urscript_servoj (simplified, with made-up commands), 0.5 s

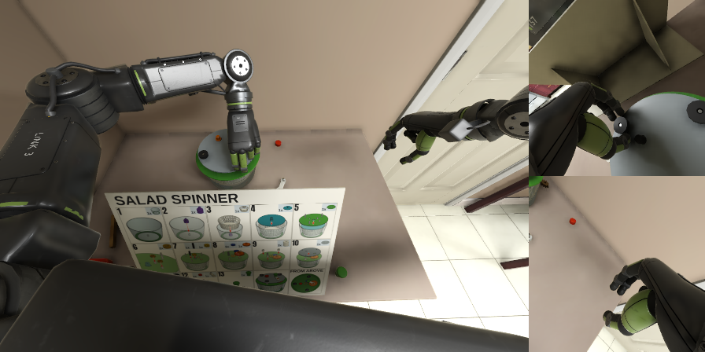R joints 97 74 -91 119 81 -59 22, 453 -268 197, -1 0 -100, 90 45 -1, 33, tips 15 23 124, 24 71 125, 7 70 125, -10 40 66, -21 39 60. L joints 90 30 -94 84 125 -98 -110, 413 124 140, 1 -1 -100, 97 26 0, 29, tips 16 -24 124, 23 -68 125, 5 -68 125, -11 -43 56, -22 -42 51. Torso joints 404. Base. Head 9 56. Camera 93 9 561, 55 8 -83, 15 -99 0
right: servoj([1.6851, 1.2962, -1.5904, 2.0814, 1.4158, -1.0302, 0.3814])
right: rq_move(167)
right: set_thumb([0.015, 0.023, 0.124])
right: set_index([0.024, 0.071, 0.125])
right: set_middle([0.007, 0.070, 0.125])
right: set_ring([-0.010, 0.040, 0.066])
right: set_little([-0.021, 0.039, 0.060])
left: servoj([1.5664, 0.5286, -1.6470, 1.4627, 2.1750, -1.7187, -1.9273])
left: rq_move(179)
left: set_thumb([0.016, -0.024, 0.124])
left: set_index([0.023, -0.068, 0.125])
left: set_middle([0.005, -0.068, 0.125])
left: set_ring([-0.011, -0.043, 0.056])
left: set_little([-0.022, -0.042, 0.051])
set_torso([0.404])
set_base([0.000, 0.000, 0.0000])
set_head([0.1498, 0.9781])

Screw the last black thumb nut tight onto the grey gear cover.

right: servoj([1.6844, 1.2968, -1.5908, 2.0819, 1.4151, -1.0291, 0.3813])
right: set_thumb([0.015, 0.022, 0.124])
right: set_middle([0.007, 0.071, 0.125])
left: servoj([1.5829, 0.8129, -1.6717, 1.7358, 2.1577, -1.1903, -1.2143])
left: rq_move(177)
left: set_index([0.024, -0.068, 0.125])
left: set_ring([-0.010, -0.042, 0.060])
left: set_little([-0.022, -0.041, 0.052])
